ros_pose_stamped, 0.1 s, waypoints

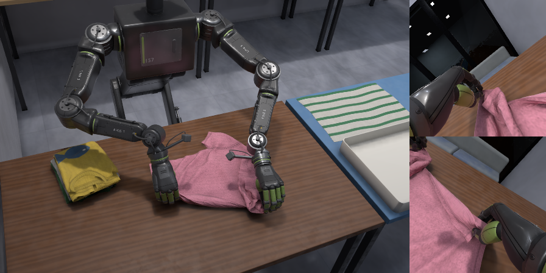R 589 -107 29, -4 16 -99, 99 -9 -5, 1, tips 16 42 122, 21 58 125, 4 57 124, -13 54 121, -27 56 109. L 753 157 54, 56 -8 -82, -81 12 -57, 0, tips 15 -43 122, 21 -57 125, 4 -55 124, -12 -52 121, -28 -54 110. Base. Camera 1448 -394 1138, -67 30 -68, 36 93 6
right_pose: {position: {x: 0.5885, y: -0.1066, z: 0.0288}, orientation: {x: -0.736, y: -0.672, z: -0.038, w: 0.071}}
right_gripper: {position: 0.0008}
right_thumb: {thumb_x: 0.0161, thumb_y: 0.0416, thumb_z: 0.1223}
right_index: {index_x: 0.0210, index_y: 0.0579, index_z: 0.1250}
right_middle: {middle_x: 0.0038, middle_y: 0.0568, middle_z: 0.1243}
right_ring: {ring_x: -0.0126, ring_y: 0.0542, ring_z: 0.1215}
right_little: {little_x: -0.0271, little_y: 0.0563, little_z: 0.1094}
left_pose: {position: {x: 0.7533, y: 0.1569, z: 0.0535}, orientation: {x: -0.624, y: 0.722, z: -0.226, w: 0.194}}
left_gripper: {position: 0.0000}
left_thumb: {thumb_x: 0.0154, thumb_y: -0.0427, thumb_z: 0.1222}
left_index: {index_x: 0.0210, index_y: -0.0565, index_z: 0.1247}
left_middle: {middle_x: 0.0042, middle_y: -0.0547, middle_z: 0.1238}
left_ring: {ring_x: -0.0122, ring_y: -0.0522, ring_z: 0.1212}
left_little: {little_x: -0.0278, little_y: -0.0543, little_z: 0.1096}
base: {forward: 0.0000, left: 0.0000, turn_left: 0.000}

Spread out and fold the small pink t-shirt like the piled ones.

right_pose: {position: {x: 0.5884, y: -0.1064, z: 0.0289}, orientation: {x: -0.736, y: -0.672, z: -0.044, w: 0.068}}
right_gripper: {position: 0.0004}
right_thumb: {thumb_x: 0.0162, thumb_y: 0.0463, thumb_z: 0.1208}
right_index: {index_x: 0.0207, index_y: 0.0543, index_z: 0.1235}
right_middle: {middle_x: 0.0039, middle_y: 0.0558, middle_z: 0.1239}
right_ring: {ring_x: -0.0126, ring_y: 0.0541, ring_z: 0.1215}
right_little: {little_x: -0.0272, little_y: 0.0567, little_z: 0.1094}
left_pose: {position: {x: 0.7600, y: 0.1536, z: 0.0410}, orientation: {x: -0.628, y: 0.727, z: -0.210, w: 0.181}}
left_thumb: {thumb_x: 0.0162, thumb_y: -0.0470, thumb_z: 0.1201}
left_index: {index_x: 0.0203, index_y: -0.0525, index_z: 0.1239}
left_middle: {middle_x: 0.0042, middle_y: -0.0543, middle_z: 0.1236}
left_ring: {ring_x: -0.0122, ring_y: -0.0530, ring_z: 0.1213}
left_little: {little_x: -0.0277, little_y: -0.0542, little_z: 0.1096}
base: {forward: 0.0000, left: 0.0001, turn_left: 0.000}
